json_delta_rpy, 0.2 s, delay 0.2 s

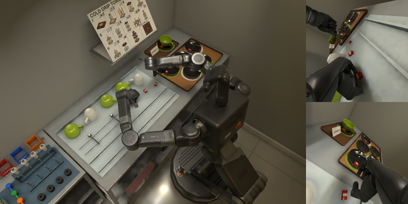R 608 -24 88, -1 0 -100, 16 -99 0, 10, tips 17 29 107, 18 64 108, 6 43 74, -10 40 66, -21 39 60. L 584 232 8, 19 2 -98, -15 99 0, 8, tips 17 -30 107, 18 -61 108, 7 -43 74, -10 -40 66, -21 -39 59. Base. Camera -191 740 1284, 43 -39 -81, -66 -75 0

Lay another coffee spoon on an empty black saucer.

{"right": {"position": {"x": -0.4, "y": 0.6, "z": -0.3}, "thumb": {"thumb_x": 0.2, "thumb_y": 1.0, "thumb_z": 0.6}, "index": {"index_x": -0.6, "index_y": 1.0, "index_z": 0.6}}, "left": {"grip": 0.05, "thumb": {"thumb_x": 0.1, "thumb_y": -0.4, "thumb_z": -1.6}, "index": {"index_x": -0.4, "index_y": -1.5, "index_z": -1.1}, "middle": {"middle_x": 0.0, "middle_y": 0.0, "middle_z": -2.6}, "ring": {"ring_x": 0.1, "ring_y": -0.6, "ring_z": -2.5}, "little": {"little_x": -0.4, "little_y": 0.1, "little_z": -1.8}}}
